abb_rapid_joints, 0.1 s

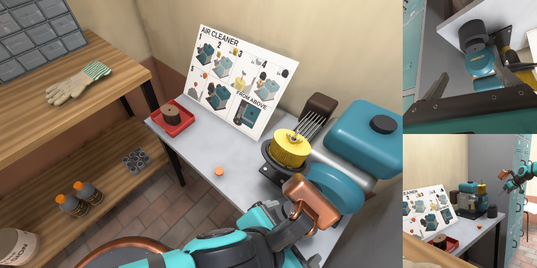R joints 39 -22 130 18 29 -25, 482 -292 924, 63 -31 -71, 44 90 0, 100. Camera 336 -225 1363, 44 40 -80, 59 -81 -8
MoveAbsJ [38.5,-21.8,129.6,18.2,29.3,-24.9], vmax, fine, tool0;
g_MoveTo 100.4;

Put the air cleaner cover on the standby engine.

MoveAbsJ [41.0,-17.3,132.8,48.3,25.6,-62.0], vmax, fine, tool0;
